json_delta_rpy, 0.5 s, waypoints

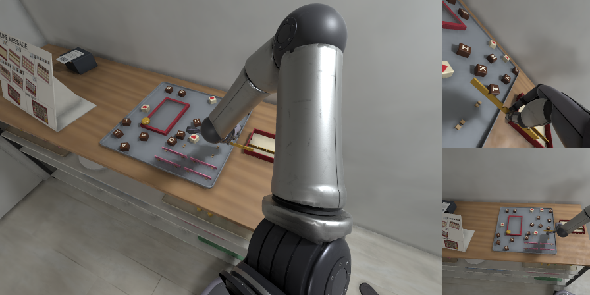R 407 -407 877, 3 -8 -100, 25 -97 9, 0, tips 12 34 105, 14 44 106, 6 37 55, -8 35 50. Base. Head -46 52. Camera 103 -56 1426, 43 -44 -78, -72 -70 0

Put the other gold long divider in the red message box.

{"arm": {"position": {"x": -92.2, "y": -130.0, "z": -8.2}, "rotation": {"roll": -0.2, "pitch": 0.1, "yaw": -0.1}, "thumb": {"thumb_x": 1.1, "thumb_y": 7.6, "thumb_z": -2.3}, "index": {"index_x": 1.0, "index_y": -7.1, "index_z": -2.6}, "middle": {"middle_x": 0.0, "middle_y": 0.0, "middle_z": 0.4}, "ring": {"ring_x": 0.0, "ring_y": 0.0, "ring_z": -0.1}}, "base": {"forward": 0.2, "left": 0.1, "turn_left": 0.0}}
